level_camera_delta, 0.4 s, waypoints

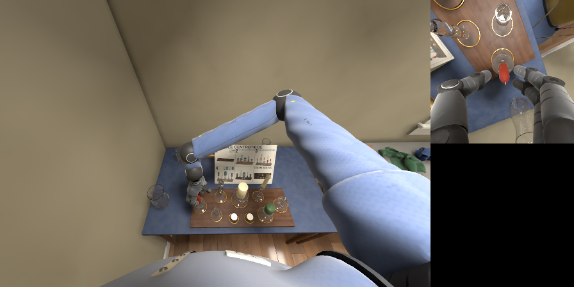R -99 812 335, -1 100 -2, -52 -3 -86, 44, tips 0 -34 176, 15 32 178, -15 33 178. Base. Camera 983, 0 74 68, 100 0 0

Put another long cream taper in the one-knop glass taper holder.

R501437533500500500499t500500500i500500500m500500500 B500500500
